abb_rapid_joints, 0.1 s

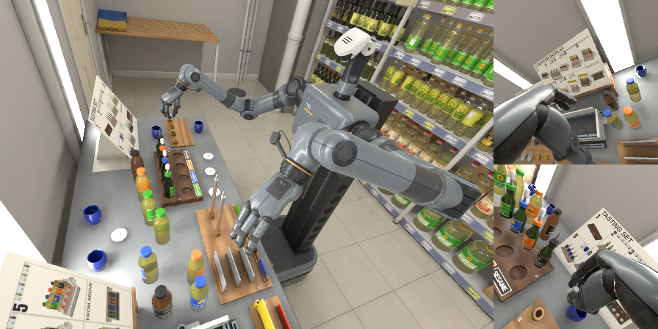R joints 26 37 13 91 46 -88 -19, 620 -436 182, 1 -1 -100, 94 33 0, 5, tips 17 37 123, 25 59 124, 6 58 124, -13 42 56. L joints 66 99 -45 99 -99 79 -136, 558 377 378, 0 0 -100, -91 -42 0, 96, tips 17 13 122, 29 -106 123, 6 -107 125, -18 -107 121. Torso joints 686. Base. Camera 769 637 815, -39 -66 -64, -91 37 17
T_ROB_R: MoveAbsJ [26.0,37.0,13.0,90.8,46.1,-88.0,-19.1], vmax, fine, tool0;
T_ROB_R: g_MoveTo 4.7;
T_ROB_R: Set_thumb [16.5,37.4,123.1];
T_ROB_R: Set_index [24.6,59.1,124.2];
T_ROB_R: Set_middle [5.6,58.2,124.0];
T_ROB_R: Set_ring [-13.5,42.0,56.3];
T_ROB_L: MoveAbsJ [65.9,99.0,-45.5,98.6,-99.1,78.8,-135.5], vmax, fine, tool0;
T_ROB_L: g_MoveTo 96.0;
T_ROB_L: Set_thumb [16.9,12.7,122.0];
T_ROB_L: Set_index [29.1,-106.0,123.5];
T_ROB_L: Set_middle [5.6,-106.9,124.6];
T_ROB_L: Set_ring [-18.0,-107.0,121.0];
Set_torso [686.1];
Set_base [0.0,0.0,0.0];

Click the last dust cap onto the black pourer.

T_ROB_R: MoveAbsJ [30.9,35.5,8.7,91.1,43.8,-89.3,-14.0], vmax, fine, tool0;
T_ROB_R: g_MoveTo 0.0;
T_ROB_R: Set_thumb [19.1,55.3,116.2];
T_ROB_R: Set_index [23.6,48.5,120.4];
T_ROB_R: Set_middle [5.6,50.1,120.2];
T_ROB_R: Set_ring [-13.3,42.0,56.3];
Set_base [-0.1,0.0,0.0];
